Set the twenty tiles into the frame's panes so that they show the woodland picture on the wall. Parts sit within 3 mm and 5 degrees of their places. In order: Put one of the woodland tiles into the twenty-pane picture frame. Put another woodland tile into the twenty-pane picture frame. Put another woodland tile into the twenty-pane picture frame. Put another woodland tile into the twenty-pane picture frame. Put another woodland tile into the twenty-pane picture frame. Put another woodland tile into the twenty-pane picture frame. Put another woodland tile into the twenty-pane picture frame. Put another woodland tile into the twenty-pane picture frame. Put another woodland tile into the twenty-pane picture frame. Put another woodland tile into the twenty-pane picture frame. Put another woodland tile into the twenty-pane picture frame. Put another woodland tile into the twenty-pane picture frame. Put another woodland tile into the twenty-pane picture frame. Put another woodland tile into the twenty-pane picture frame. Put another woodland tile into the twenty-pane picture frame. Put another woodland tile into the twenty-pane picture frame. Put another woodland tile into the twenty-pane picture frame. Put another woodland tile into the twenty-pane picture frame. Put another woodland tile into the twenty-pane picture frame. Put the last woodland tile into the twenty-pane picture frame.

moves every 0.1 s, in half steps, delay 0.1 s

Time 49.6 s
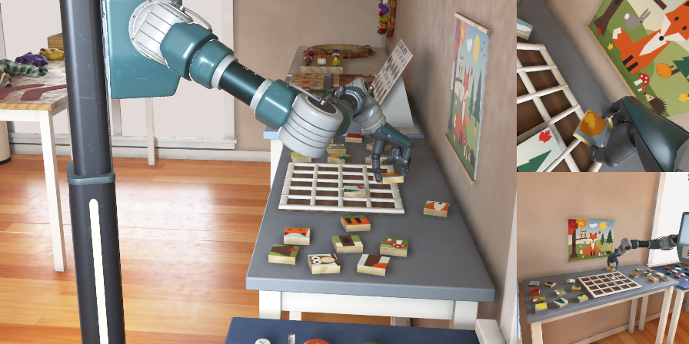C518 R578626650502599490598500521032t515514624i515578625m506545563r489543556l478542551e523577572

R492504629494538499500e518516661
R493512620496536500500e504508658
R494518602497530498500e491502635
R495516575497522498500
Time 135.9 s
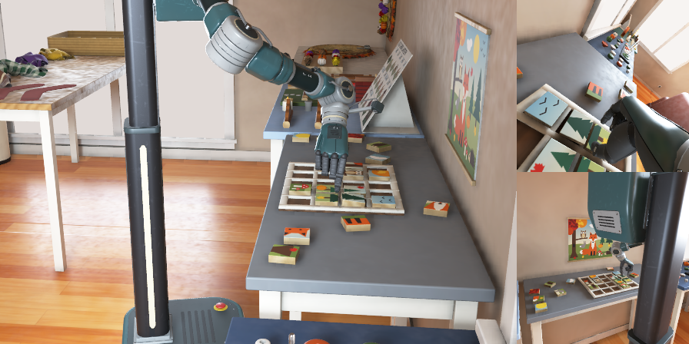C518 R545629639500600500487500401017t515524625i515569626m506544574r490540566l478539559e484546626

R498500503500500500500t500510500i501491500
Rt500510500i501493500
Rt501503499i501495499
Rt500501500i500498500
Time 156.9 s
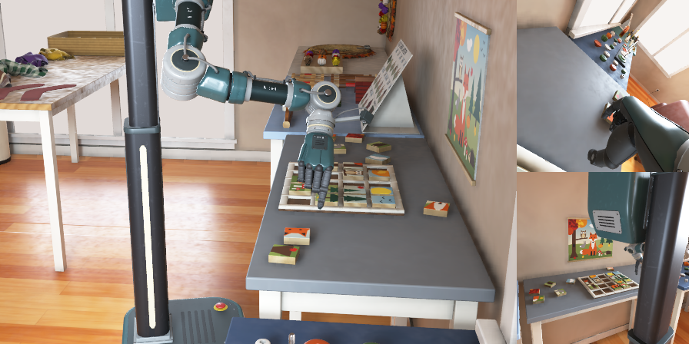C518 R529627607496600501490501400041t515508624i515585625m506543574r490540566l478539559e449559631

R425516421497500494500e436472492
R440516439
R457512458499500497500
R478508478
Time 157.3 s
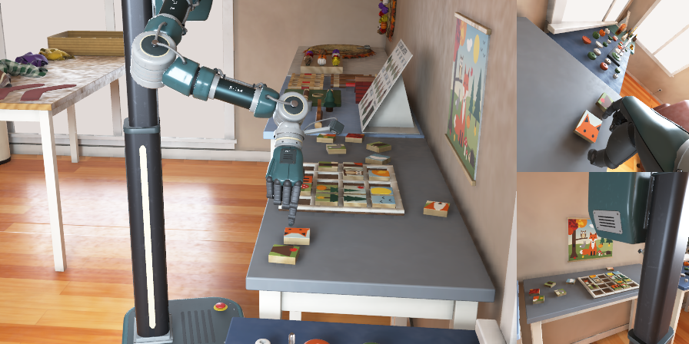C518 R514631591500600500491500400041t515508624i515585625m506543574r490540566l478539559e438554631

hold
hold
R501500503
hold
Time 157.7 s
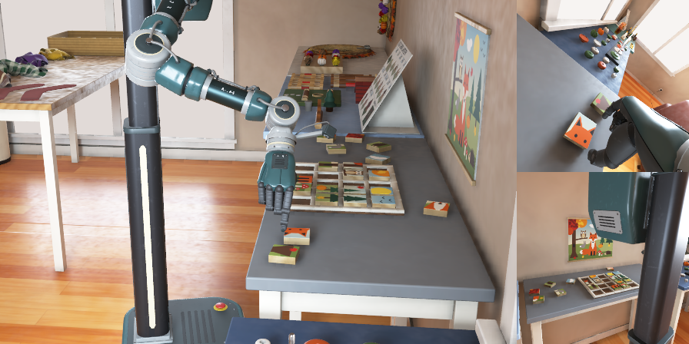C518 R513631590500600500491500400041t515508624i515585625m506543574r490540566l478539559e438554631

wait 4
R501498503
hold
hold
hold
R501500503498500499500
hold
hold
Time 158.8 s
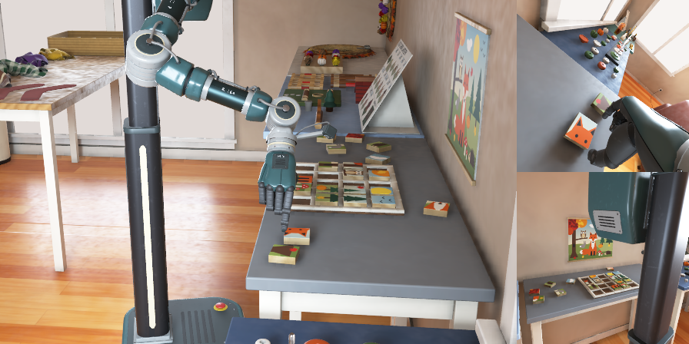C518 R514632590500600500491500400041t515508624i515585625m506543574r490540566l478539559e438554631

hold
R504500500
R511504501500498500500
R512512502
R511518504500498500500
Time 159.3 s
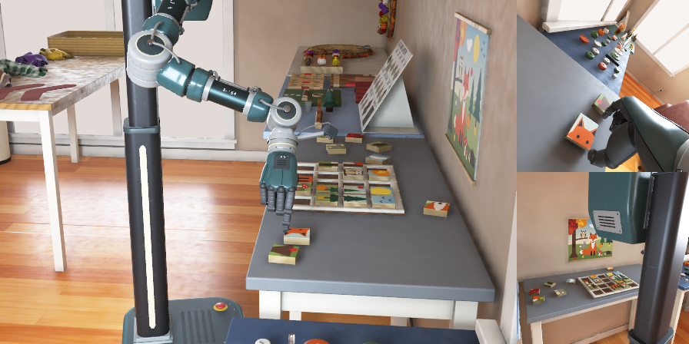C518 R515632590500600500492500400041t515508624i515585625m506543574r490540566l478539559e439555631

R507520504
R501522503t500503500i500497500
R499522502t500505500i500495500
R499522502t500505500
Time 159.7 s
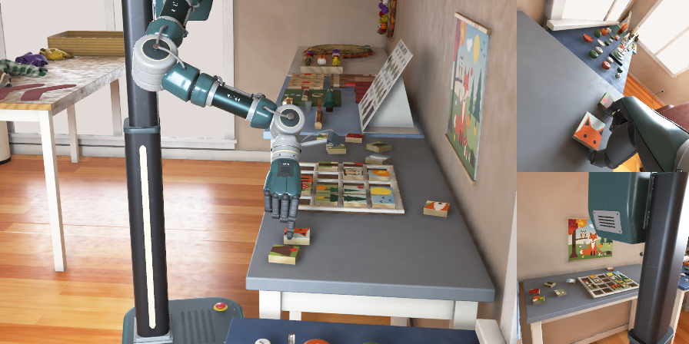C518 R516637590500600500492500400039t515509624i515584625m506543574r490540566l478539559e441558632

Rt500504500i500495500
R499504502t500504500i500495500
Rt500499500i500499500
Rt500503500i500497500r500500499
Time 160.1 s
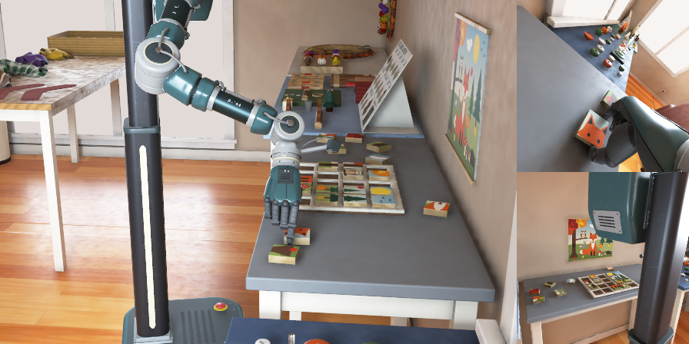C518 R516640590500600500492500400034t515512624i515579626m506543574r490540566l478539559e442559633

Rt500508499i500493499m500500497r500500497l501501498
Rt500511499i500490499
R499496502t501511499i501489499m500500497r500500497l501501497e504494493
R499480502m500500497r500500497
R503460504500498500500m500500497l500500498
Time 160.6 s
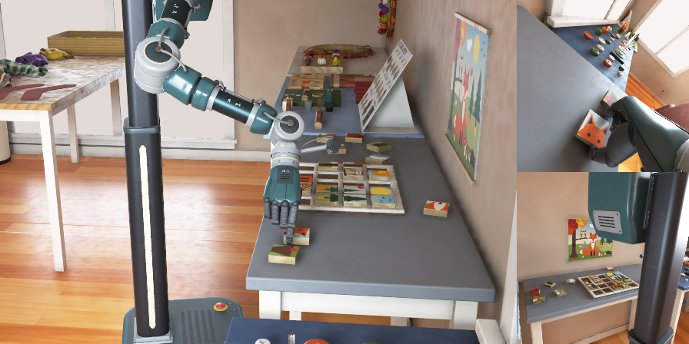C518 R516637590500600500492500400032t515514624i515578626m506543570r490540562l479540556e441558632

R508446514500492500500t500511499m500500497r500500497l500500498
R516446532501482503500m500500497l500500498
R533458560500468504500m500500497r500501497l500501498
R549472585500452504500e510476483
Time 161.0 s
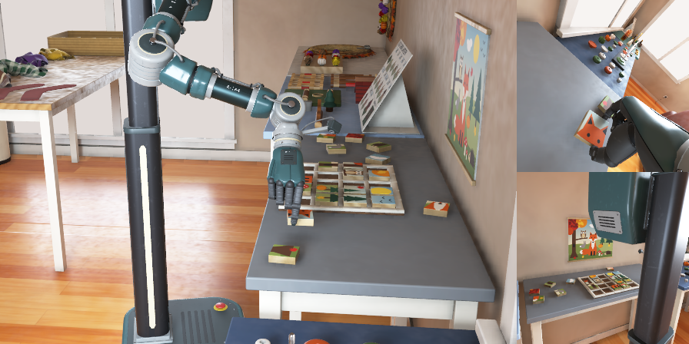C518 R520628597499600500505500400032t515514624i515578626m506543567r490540559l478540554e439553629

R557484603500442504500t501511499m500500497r500501498l500501498e520478481
R561492612500438504500e529484484
R564496616498436503500m500501498r500501498l500501498e539492487
R564498616498434503500
